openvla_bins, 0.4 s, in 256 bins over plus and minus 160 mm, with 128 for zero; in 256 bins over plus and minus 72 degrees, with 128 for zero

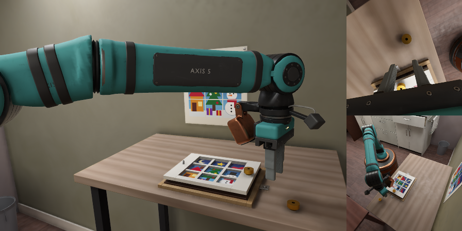R 236 129 576, 6 98 20, -67 19 -72, 36. Camera 326, -6 -98 -20

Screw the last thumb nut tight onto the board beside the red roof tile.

143 145 104 127 119 125 83
